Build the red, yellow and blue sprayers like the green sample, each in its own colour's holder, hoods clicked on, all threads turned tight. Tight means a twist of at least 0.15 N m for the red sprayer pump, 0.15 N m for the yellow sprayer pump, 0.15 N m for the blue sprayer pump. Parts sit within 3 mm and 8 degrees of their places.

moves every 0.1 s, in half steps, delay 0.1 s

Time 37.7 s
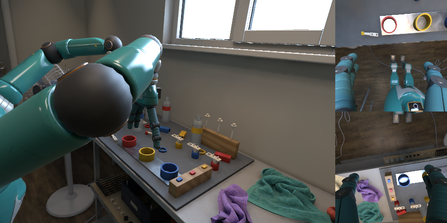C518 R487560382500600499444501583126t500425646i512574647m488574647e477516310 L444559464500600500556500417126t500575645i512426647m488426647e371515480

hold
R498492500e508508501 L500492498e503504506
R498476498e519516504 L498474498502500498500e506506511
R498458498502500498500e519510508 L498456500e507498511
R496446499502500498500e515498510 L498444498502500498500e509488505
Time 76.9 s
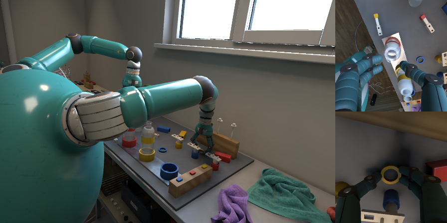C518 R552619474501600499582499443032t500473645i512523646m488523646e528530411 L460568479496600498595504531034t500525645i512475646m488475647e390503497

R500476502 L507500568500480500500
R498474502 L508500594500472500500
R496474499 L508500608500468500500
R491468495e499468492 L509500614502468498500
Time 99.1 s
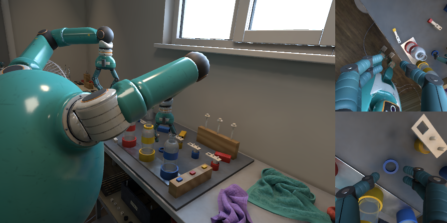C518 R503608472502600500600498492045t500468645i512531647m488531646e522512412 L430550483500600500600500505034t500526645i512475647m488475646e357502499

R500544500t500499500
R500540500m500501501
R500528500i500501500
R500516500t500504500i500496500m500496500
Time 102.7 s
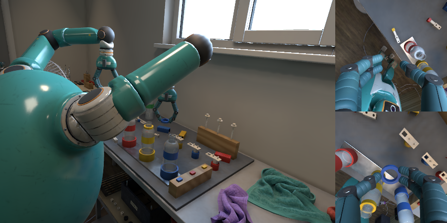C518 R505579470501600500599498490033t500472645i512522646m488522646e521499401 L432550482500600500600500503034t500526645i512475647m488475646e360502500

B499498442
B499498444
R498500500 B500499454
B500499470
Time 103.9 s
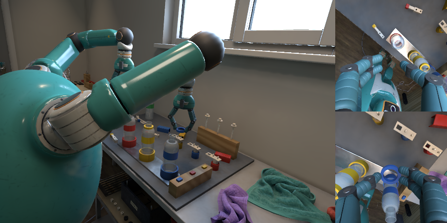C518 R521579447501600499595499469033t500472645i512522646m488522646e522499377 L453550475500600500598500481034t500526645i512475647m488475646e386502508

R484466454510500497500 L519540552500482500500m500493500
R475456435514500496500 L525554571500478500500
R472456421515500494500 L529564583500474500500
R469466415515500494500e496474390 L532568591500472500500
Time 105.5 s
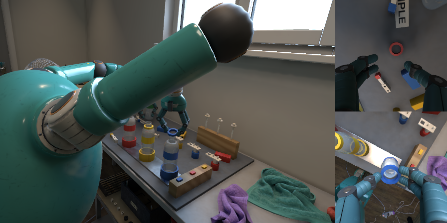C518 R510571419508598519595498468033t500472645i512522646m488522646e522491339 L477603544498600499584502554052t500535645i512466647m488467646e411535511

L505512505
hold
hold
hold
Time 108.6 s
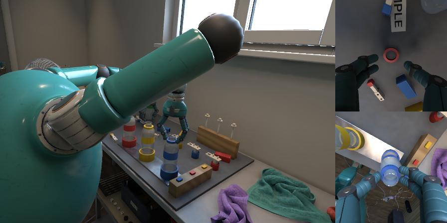C518 R510579420501600499595499469034t500471645i512522646m488523647e524493354 L478609546498600499583502556049t500533645i512468647m488468646e414538510

R500486500t500497500i500504500m500504500 L500546502t500499500i500501500m500501500
R500476500t500493500i500509500m500510500 L500542502t500501501i500499500m500500501
R500464500t500495500m500508500 L500528500i500498501m500499501
R500456500t500498500 L500516500t500497501i500504501m500503501
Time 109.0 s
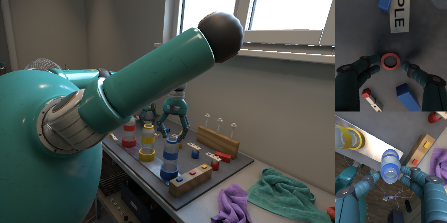C518 R510577420501600499595499469042t500467645i512527646m488527647e523492352 L478618547498600499583502556043t500530645i512470646m488470646e416543510

R500462500 L500506500t500495500i500505500m500505500
R500476500 Lt500495500i500506500m500505500
R500488502 Lt500495500i500506500m500506500
Lt500494500i500506500m500505500
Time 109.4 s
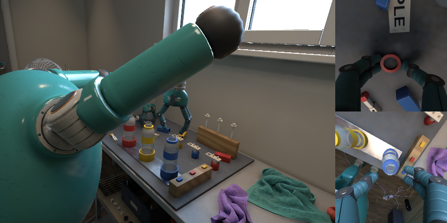C518 R510569420501600499595499469050t500465645i512533646m488533647e522490350 L478619547499600500583501556040t500530646i512473647m488472647e416544509

Lt500499500i500506500m500506500
Lt500496499i500503499m500502499
Lt500490497i500506498m500505498
L496508499496500502500t500484495i500508497m500508497
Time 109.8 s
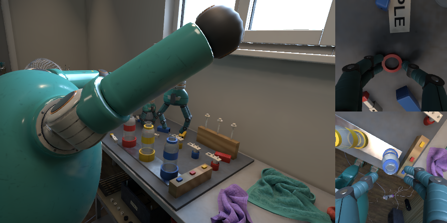C518 R510568420501600499595499469050t500465645i512533646m488533647e522490350 L478619547499600500583501556036t500530646i512477647m488476647e415544509

L494506499i500509497m500509497
L494506497497502504500
hold
L494506497498500502500m500508498
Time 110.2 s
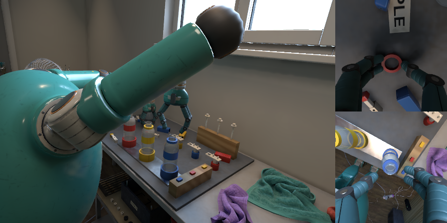C518 R510568420501600499595499469050t500465645i512533646m488533647e522490350 L478619547499600499583502555034t500528645i512478646m488477646e416545509

hold
L496506499
hold
hold
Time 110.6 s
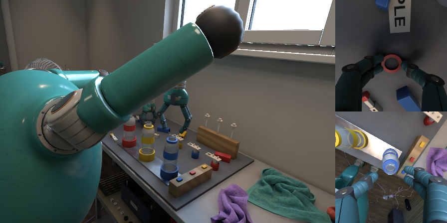C518 R510568420501600499595499469050t500465645i512533646m488533647e522490350 L478619547499600499583502556034t500528645i512478646m488477646e416545509

R500490500e494492497 L494496497
R500480500 L493484491
R498466500 L489464475
R500458500 L480452454
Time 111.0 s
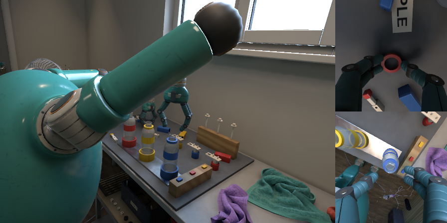C518 R510565420501600499595499469050t500465645i512533646m488533647e521489350 L477617545498600498583503556034t500527645i512478646m488477646e415543510

R500462500 L471450435
R500476500 L468456427
R500490500 L474468443
R500498500 L485480464
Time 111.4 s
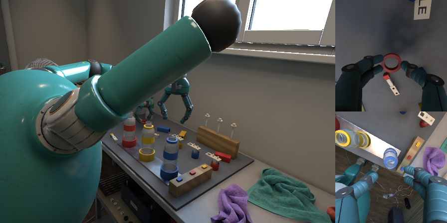C518 R510558420501600499595499469050t500465645i512533646m488533647e520487348 L471607532498600499583502555034t500527645i512477646m488477646e402533514

L493492481
hold
hold
hold
B500500503
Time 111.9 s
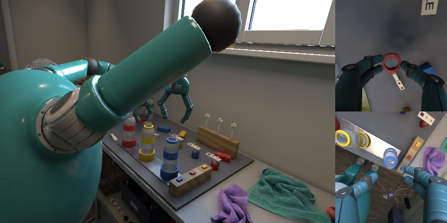C518 R510558420501600499595499469050t500465645i512533646m488533647e520487348 L469605528498600498583503556034t500527645i512477646m488477646e398531515

B500500511
B500500522
B500500534
B499500544
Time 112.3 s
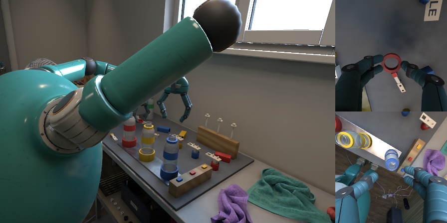C518 R509558424501600499596499472050t500465645i512533646m488533647e521487352 L465605530498600498581503558034t500527645i512478646m488477646e394531514

B499500553
B499500562
B500500569
B500500573
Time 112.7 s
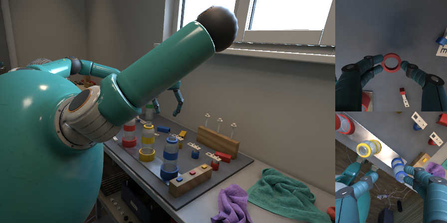C518 R502558438501600499599499487050t500465645i512533646m488533647e525487369 L441605536498600498571503570034t500527645i512478646m488477646e374531509

B499500575
B499500576
B499499575
B499499573
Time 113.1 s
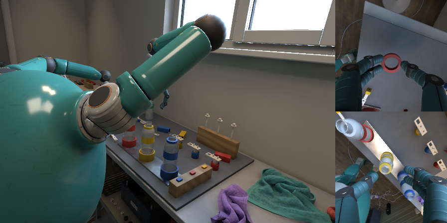C518 R490558455501600500600499508050t500465645i512533646m488533647e525487395 L410605539499600497555503583034t500527645i512478646m488477646e346531497

B500500569
B500500564
B500500555
B499500546
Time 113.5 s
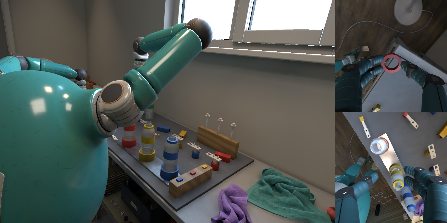C518 R473558470502600500596499529050t500465645i512533646m488533647e521487419 L377605534500600497536503593034t500527645i512478646m488477646e324531480

B499500537
B500500526
B500500513
hold
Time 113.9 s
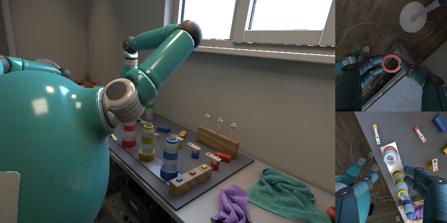C518 R460558477502600500591498542050t500465645i512533646m488533647e516487431 L356605528500600497522503597034t500527645i512478646m488477646e314531469

hold
hold
hold
hold
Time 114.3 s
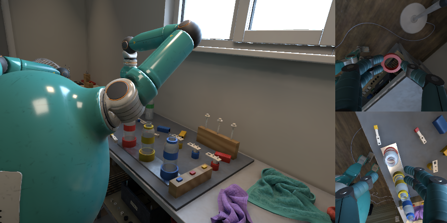C518 R460558478501600500590499543050t500465645i512533646m488533647e516487432 L356605527500600497522503598034t500527645i512478646m488477646e313531469

R515502504500504500500t500507500i500493500m500492500 L515494494500504500500
R536502510500510500500t500512500i500488500m500488500 L534486483502508502500
R567504516500520500500t500512500m500488500 L561476472502512504500
R594508522500528498500t500502500i500499500m500498500 L586468461502518504500
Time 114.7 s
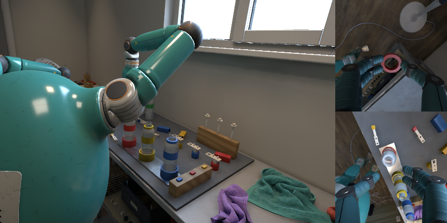C518 R463559479501600500592499540040t500471645i512528646m488528647e518488431 L359603526500600498525502597034t500527645i512478646m488477646e314530469

R608510526500532498500t500506498i500495499m500495498e539520471 L599462453503520506500
R611510528500534498500t500501500i500499500m500499500 L602460450503522506500
R611508528501534496500t500507499i500495499m500494499 L602460450505522505500
R612508528501534496500t500509497i500493498m500492498 L605460452504522503500e565468516
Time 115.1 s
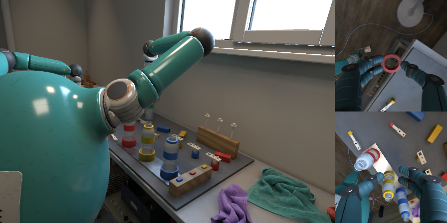C518 R485561484502600499598498517026t500478644i512522646m488521646e527493425 L379596516495600500539501592034t500527645i512477646m488477646e322525472

R612508528500534498500t500500501i500499500m500499500 L605460452502522504500
R611510528500534498500t500503500i500497500m500497500 L603460452503522506500
R610512526499534496500t500495503i500502502m500504502e511514494 L602464450503522506500
R611508528501534496500t500497501i500502501m500503501 L605460452502522504500
